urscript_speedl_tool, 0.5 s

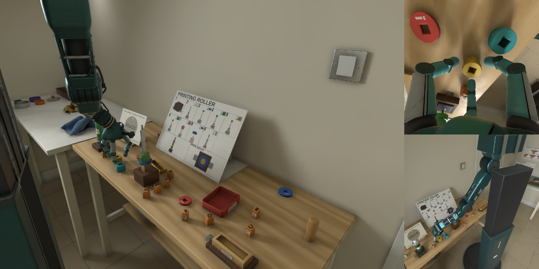R -364 541 956, 0 100 0, -77 0 -64, 57, tips 0 -37 153, 32 18 153, -32 18 152. Base. Camera 1351, 1 41 91, 100 -2 0

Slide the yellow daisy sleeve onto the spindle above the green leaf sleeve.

speedl(in_tool([0.000, 0.000, 0.000, 0.00, 0.00, 0.00]), a=5)
rq_move(189)
set_thumb([0.000, 0.023, 0.000])
set_index([-0.020, -0.012, 0.000])
set_middle([0.019, -0.009, 0.000])
set_base([0.000, 0.000, 0.000])
